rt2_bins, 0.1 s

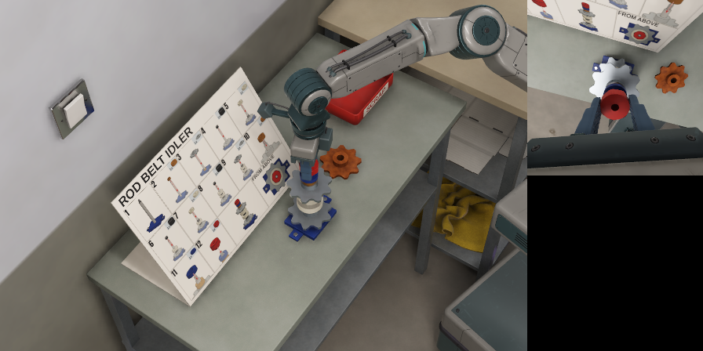R 428 516 194, 1 0 -100, 57 -82 0, 38. Camera -400 1218 1621, 49 -35 -80, -64 -76 -6

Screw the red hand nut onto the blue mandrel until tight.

0 128 128 126 128 128 128 199
